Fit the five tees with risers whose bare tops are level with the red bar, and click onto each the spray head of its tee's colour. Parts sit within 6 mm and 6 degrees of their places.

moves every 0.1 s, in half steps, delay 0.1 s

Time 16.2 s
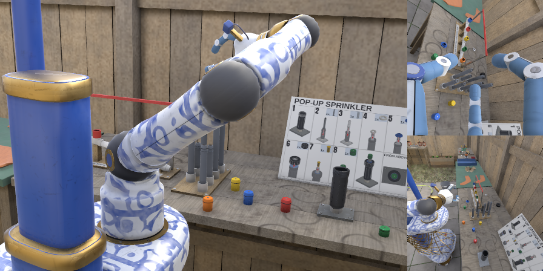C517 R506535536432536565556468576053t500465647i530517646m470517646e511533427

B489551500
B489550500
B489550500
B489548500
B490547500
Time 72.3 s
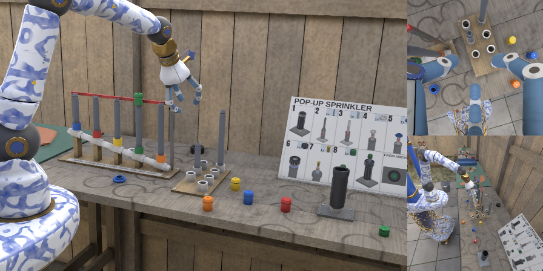C517 R488575591529588537540524412051t500466646i530517647m471517646e413499512

R579540450500520500500
R578542451500520500500e544516501
R577544453498520499500e547518501
R578544454500520497500
R579548457501520498500
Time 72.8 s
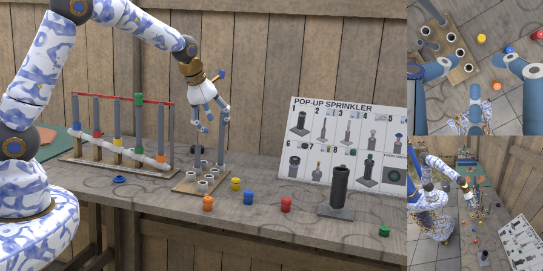C517 R511586577536588530522524405051t500466646i530517647m471517646e425503513

R577548459500520500500
R577550459498518499500
R576552460500516497500
R576554460500516497500
R576556463500516500500
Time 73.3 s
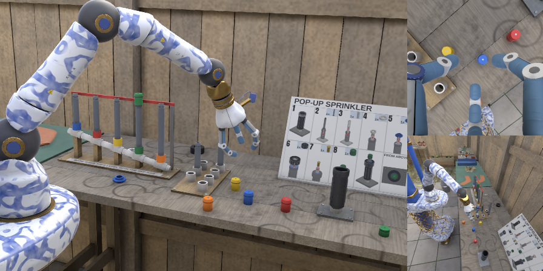C517 R531599567540588524507524403051t500466646i530517647m471517646e440512516

R577558466500514500500
R577558466500514497500
R574558469500512497500e557562498
R568556474501508498500
R558552477501506498500
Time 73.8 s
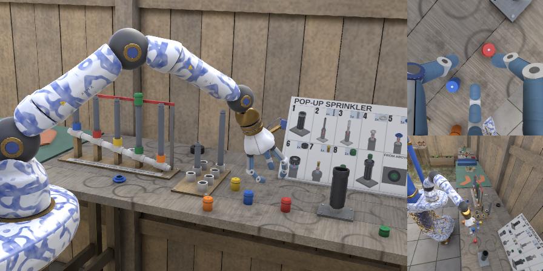C517 R554617556543589518493523403051t500466646i529517647m471517646e456527518

R540538488500504497500
R524522495500504497500
R510510497
hold
R500498500
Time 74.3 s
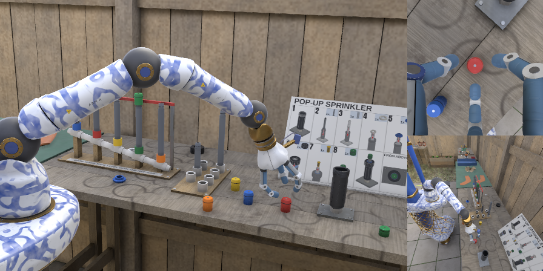C517 R562625553544588517490524403051t500466646i529517647m471517646e464538518

hold
R502502501t500502500i497498500m502499500
R503518502t500505500i495497500m504498500
R505534504
R503542502t500505500i495497499m504498500
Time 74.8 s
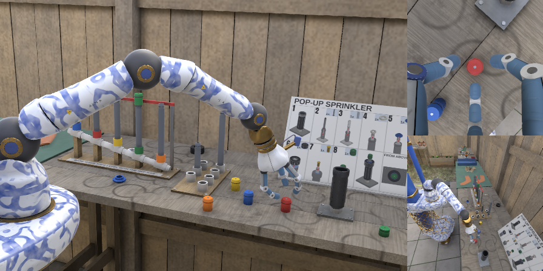C517 R563627553544588517490524403045t500470646i526515647m473515646e464539518

R502540501t500505500i495497499m504498500
R500532500t500505500i495497500m504498500
R500520500t500505500m504498500
R500512500t500505500i496498500m504497500
R500508500t500505500i496497500m504497500
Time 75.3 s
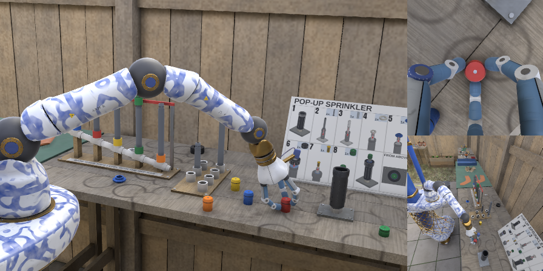C517 R563636553544588517490524403032t500477647i520512647m479513646e467544519

Rt500499500i499500500m501499500
Rt500511495i485491493m513492494
Rt500523488i471484481m526485483
Rt500531481i463479470m535480472
R500498500i465479471m534481473
